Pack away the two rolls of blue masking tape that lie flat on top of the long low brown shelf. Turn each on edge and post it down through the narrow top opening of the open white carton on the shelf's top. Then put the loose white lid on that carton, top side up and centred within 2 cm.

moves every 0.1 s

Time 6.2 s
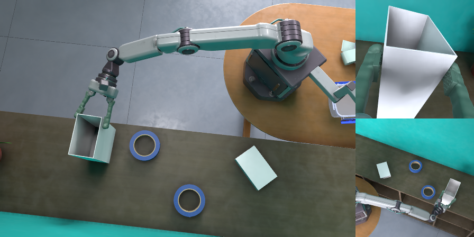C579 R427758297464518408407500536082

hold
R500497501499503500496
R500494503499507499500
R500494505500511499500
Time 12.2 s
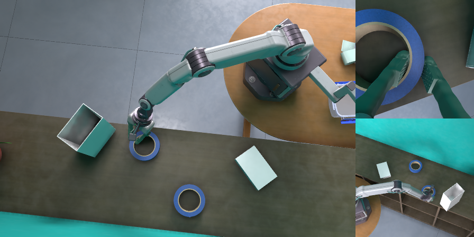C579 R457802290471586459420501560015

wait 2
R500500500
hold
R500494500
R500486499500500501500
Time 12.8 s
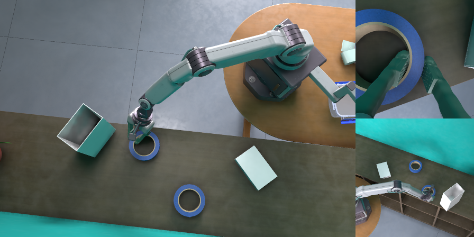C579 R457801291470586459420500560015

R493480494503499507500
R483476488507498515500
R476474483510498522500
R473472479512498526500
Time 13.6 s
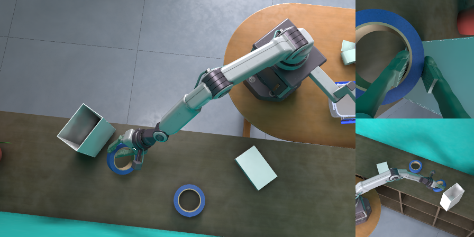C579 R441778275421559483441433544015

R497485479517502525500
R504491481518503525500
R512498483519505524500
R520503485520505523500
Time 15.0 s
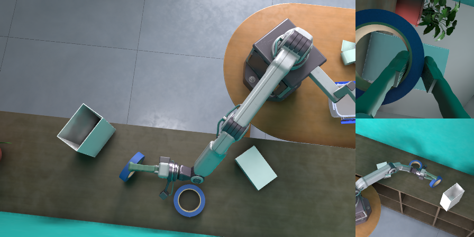C579 R457777263401500512500400500015

R500504500
R500506500
R500506500
R500505500
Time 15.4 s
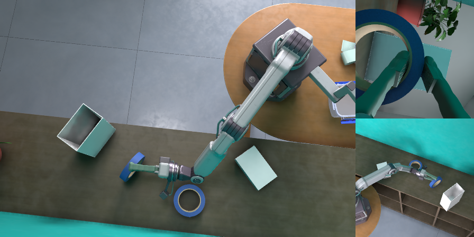C579 R457779263401500512500400500015

R500505500
R500500500
hold
hold
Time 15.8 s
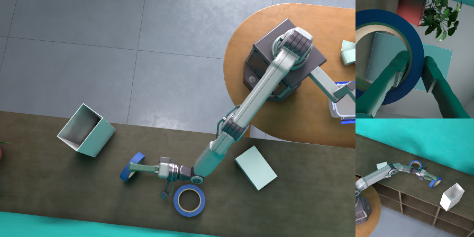C579 R457779263401500512500400500015

hold
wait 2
R500500500500500500531
hold
hold
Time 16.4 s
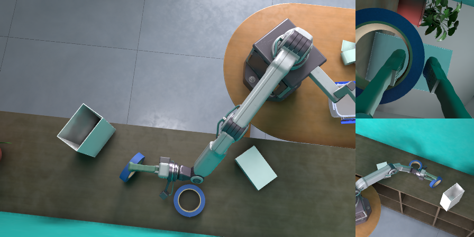C579 R457779263401500512500400500036

hold
hold
hold
hold
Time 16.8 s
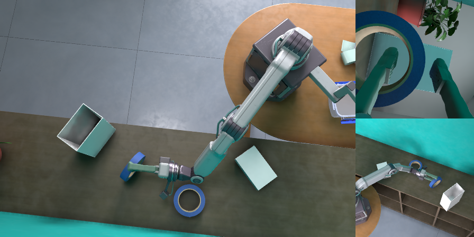C579 R457779263401500512500400500046

hold
R508500499
R518500498
R528497497498500497500
R531494498494499493509
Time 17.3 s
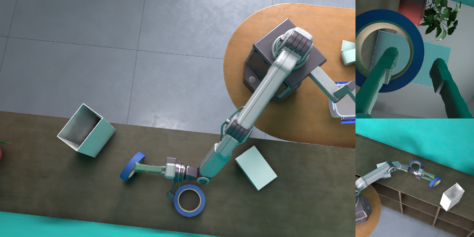C579 R464779263401502511498400501046

R520488500487498487500
R506483504482498480500
R497480506479498476500
R494481507478498475500
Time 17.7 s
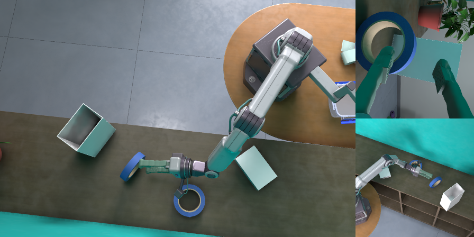C579 R468772264405530504472407524055

R493484507478498475500
R493488506477497475500
R492492505477497475500
R493496505478497475500
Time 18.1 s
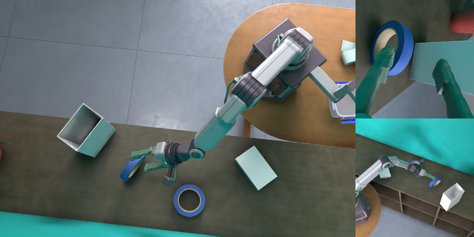C579 R465767267423562485440437550055

R494500505478497476500
R494503504478497477500
R494504504480497479500
R495504503484497481500
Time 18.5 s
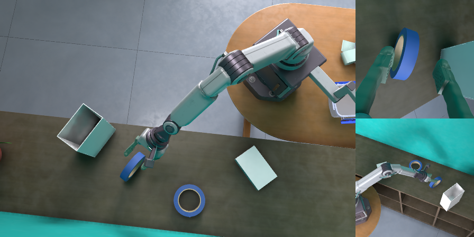C579 R462768269448576460423479561055

R497503502488497486500
R499502502492498491500
R499500501495499495500
hold
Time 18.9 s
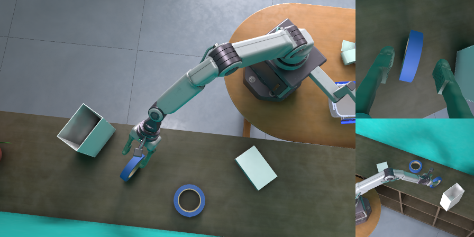C579 R461768270462577449420500560055

hold
hold
R498507497
R496513495500501501500
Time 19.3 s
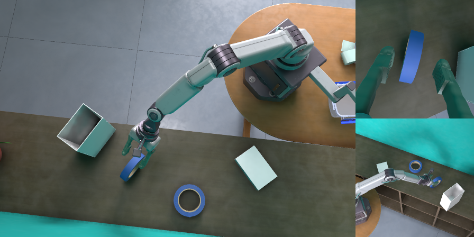C579 R461770269462577449420500560055

R495517494
R495517494
R495515495
R496512496
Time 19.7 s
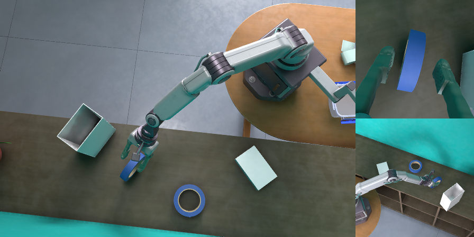C579 R459777267461577449420500561055

R497508497
R498505498
hold
hold
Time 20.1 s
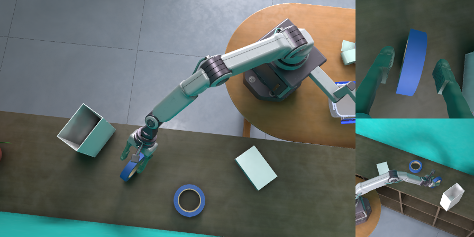C579 R458779266461577449420500561055

hold
R500500500500500500465
hold
hold
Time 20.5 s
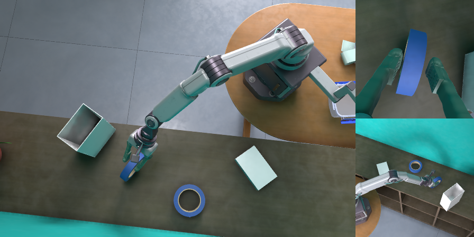C579 R458779266461576449420500561025

hold
R500499500500500500493
hold
hold
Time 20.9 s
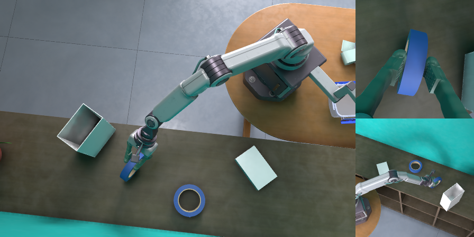C579 R458779266461577449420500561024

R500500499500500500504
hold
R500500500
hold
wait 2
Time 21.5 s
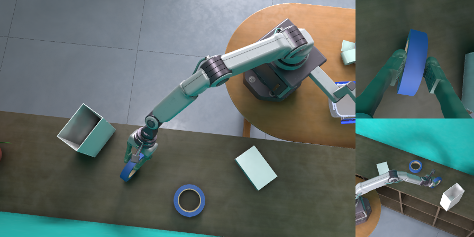C579 R458779266461577449420500561024

R500492500
R500483500
R501471500
R500459500
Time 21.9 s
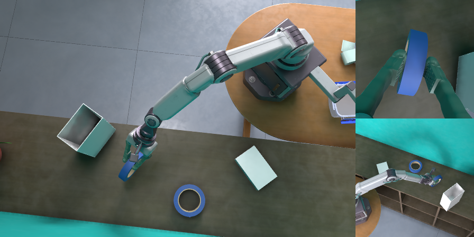C579 R458770266461576449420500561024

R499448501
R497442503499500501500
R493441508
R488442512497500502500
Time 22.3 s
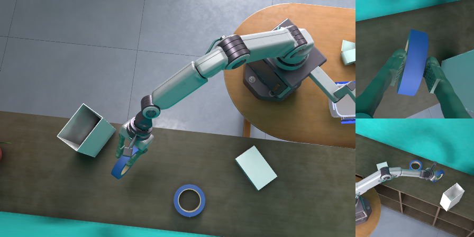C579 R456745268460575448420499561024

R483445516496500503500
R479447519495500504500
R474451524494499505500
R470456528493499505500
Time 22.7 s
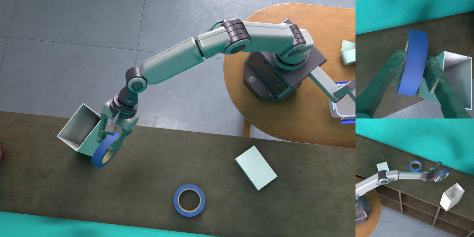C579 R446723278456569442420500560024

R465469533492499506500
R461483536491499507500
R462498535491500507500
R467508530492500506500
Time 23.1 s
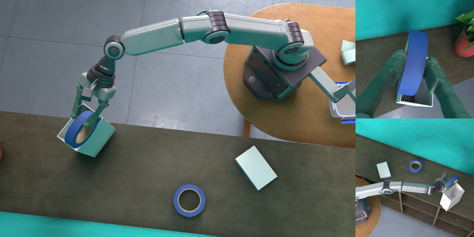C579 R430718292451557433419500559024

R476510522494500505500
R485507514497500503500
R493503507
hold
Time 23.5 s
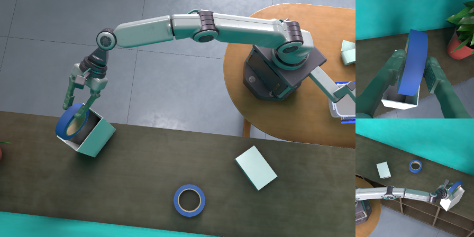C579 R424720298450552431419500559024

hold
R500500499499500501500
hold
R500500500500500500500
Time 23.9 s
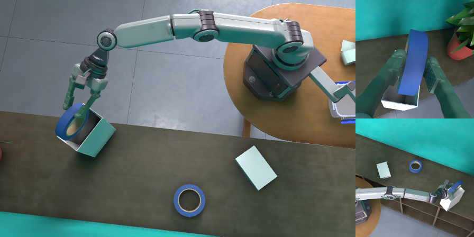C579 R424720298449551431419500559024

hold
hold
R500509499502500500500
R499518498504500500500
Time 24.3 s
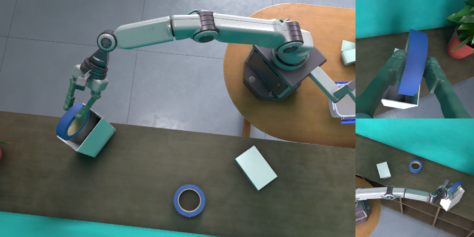C579 R424723297449553432419498559024

R499526497506500500500
R499531497507500500500
R499533496508500500500
R499532497508501501500
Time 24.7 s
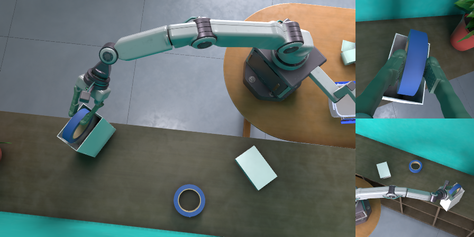C579 R424736296449560438419492558024

R498532498508501501500
R497532499508501500500
R497529500506501499500
R497527501505501498500
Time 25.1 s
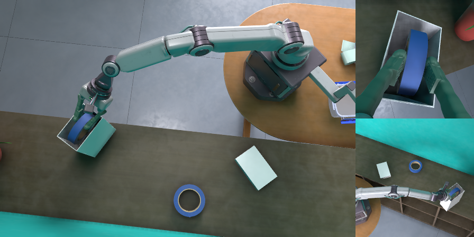C579 R423750296449566445420486558024

R496522501504500498500
R497517500503500498500
R498512500
R498507500501501500500
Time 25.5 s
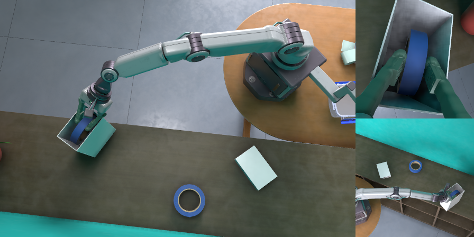C579 R422757296450569448420486558024

R499503501
hold
hold
hold
hold
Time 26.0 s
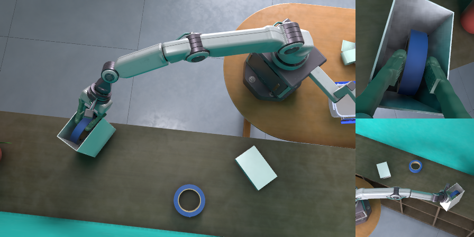C579 R421757296450570449420485558024

R500500499500500499510
R500500499500500499509
hold
hold
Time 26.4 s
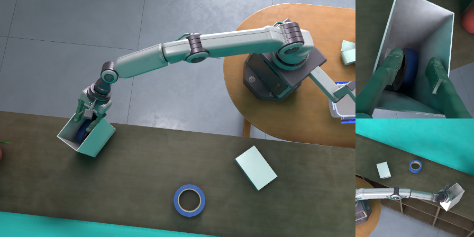C579 R421757296450570449420486558033

hold
hold
hold
hold
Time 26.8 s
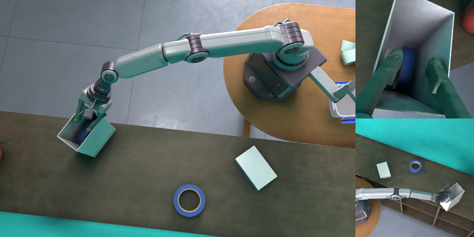C579 R421757296450570449420486558033

R500499501
R502493503
R505485505
R508472508
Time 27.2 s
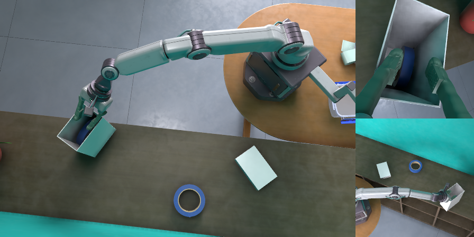C579 R423753297450570449420486558033

R514464508500499500513
R528469498501496499500
R541481484503493497500
R546497472504492496500
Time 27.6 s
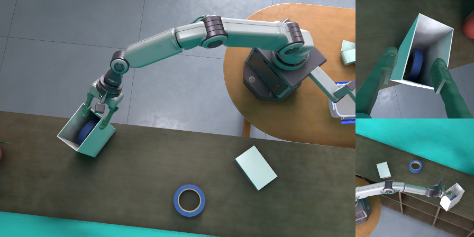C579 R436741294455572447416486552046

R546512465504491495500
R545522462504491495500
R543525462503491496500
R542528463503491496500
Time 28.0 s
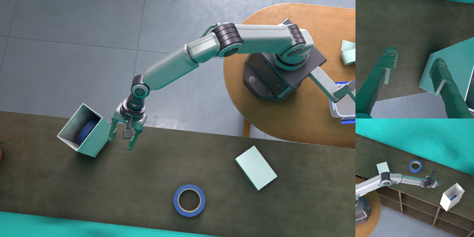C579 R456750278467578446409489540046

R540530464503491495500
R539533465503491495500
R538534467503492496500
R538536468503492496500
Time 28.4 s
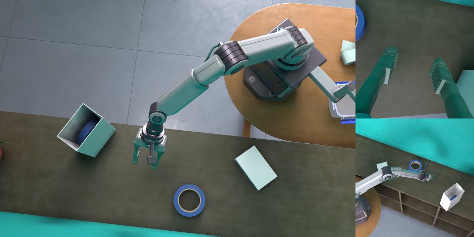C579 R473765263478582447404493528046

R537537468503492496500
R536538468503492496500
R535538469503492497500
R532535472503493497500
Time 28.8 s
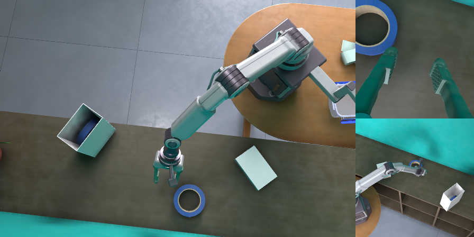C579 R488782250489585449401497516046

R527530476502495497500
R520522483501496498500
R513514489501497499500
R506507494
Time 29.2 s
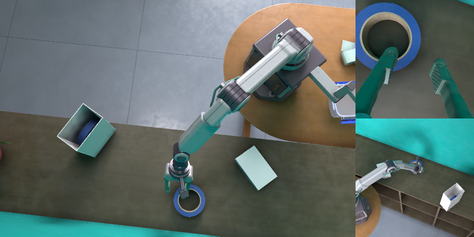C579 R496790243494587451401499511046

R502502498
hold
hold
R498505495499500499500
R497512490
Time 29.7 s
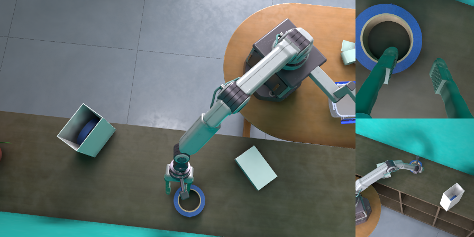C579 R496791242494587450401500511046

R498517488
R499518488
R499516490
R499513492
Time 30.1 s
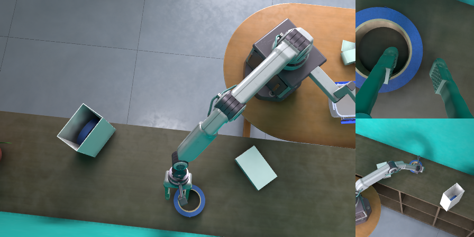C579 R496798237495587450401500511046

R499509494
R499505497
R500502499
R500501499
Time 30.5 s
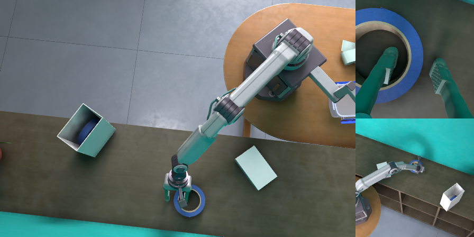C579 R495801236495586450401500511046

hold
R500500500500500500466
hold
hold
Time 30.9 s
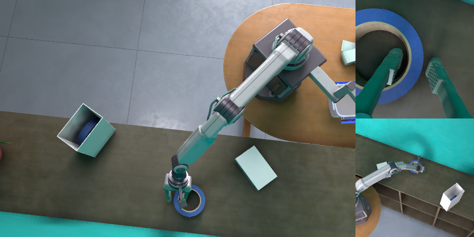C579 R495801236495586450401500511025

hold
R500500500500500500492
hold
hold
hold
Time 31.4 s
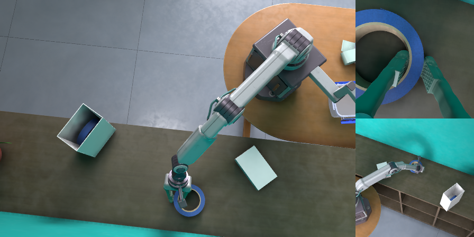C579 R495801236495586450401500511016

R499491500
R497481499499500502500
R488469495498502510500
R477459491497503520500
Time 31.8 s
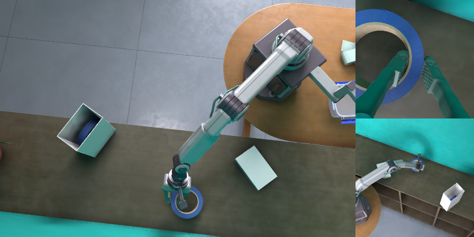C579 R492791234485584448401490513016

R470452491497504527500
R468450494498506531500
R468453500500507532500
R469458505503508531500
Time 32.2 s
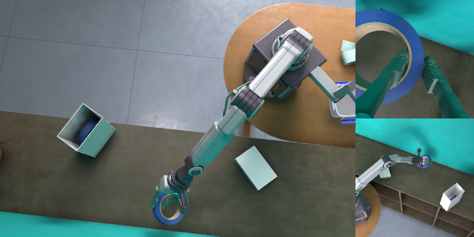C579 R478771233445567450417448521016

R469467508506510530500
R470477511508512530500
R473490513510514529500
R476501515512515528500
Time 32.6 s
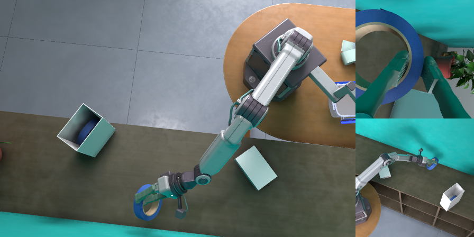C579 R466763237414541470452415523016

R483513519514516526500
R491522523515517524500
R500525526515517521500
R506524528515517518500
